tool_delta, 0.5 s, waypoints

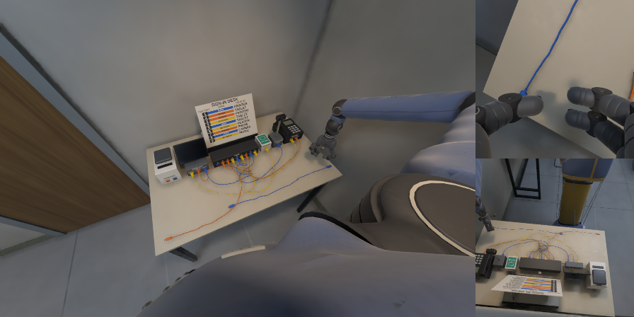R 548 833 660, 10 99 -4, -75 10 65, 26, tips 0 -25 159, 15 24 160, -15 24 160. Base. Camera 937, 0 79 61, 100 1 0

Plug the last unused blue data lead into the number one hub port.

R461425561507504542499t500500500i500500500m500500500 B500500500
